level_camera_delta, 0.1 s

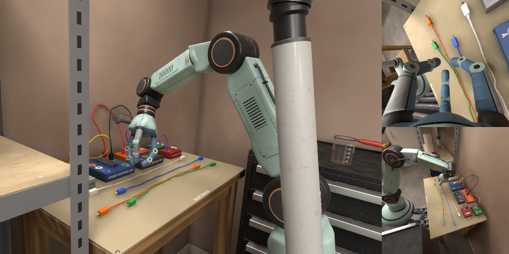R -144 261 752, -3 84 -55, 7 55 83, 23, tips 0 -20 147, 17 10 147, -17 10 147. Base. Camera 356, 1 19 98, 100 -8 0

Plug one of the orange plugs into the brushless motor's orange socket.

R487511450488526504500t500500500i500500500m500500499 B500500500
